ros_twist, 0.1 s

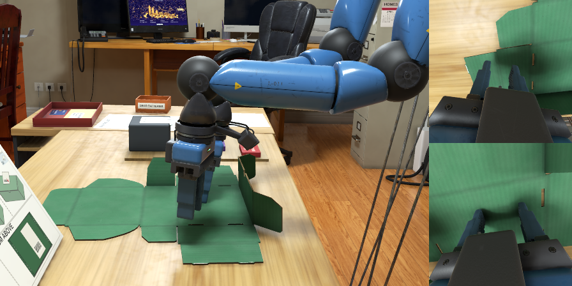R 505 -33 17, 17 0 -99, 3 -100 0, 60. L 530 188 68, 7 -2 -100, -31 -95 -1, 34. Base. Camera 542 1072 421, -6 -96 -26, -100 5 2

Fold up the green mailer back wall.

right_twist: {linear: {x: 0.000, y: 0.000, z: 0.000}, angular: {x: 0.00, y: 0.00, z: 0.00}}
right_gripper: {position: 0.060}
left_twist: {linear: {x: 0.115, y: 0.083, z: -0.129}, angular: {x: -0.05, y: -0.06, z: 0.96}}
left_gripper: {position: 0.034}
cmd_vel: {linear: {x: 0.000, y: 0.000}, angular: {z: 0.00}}
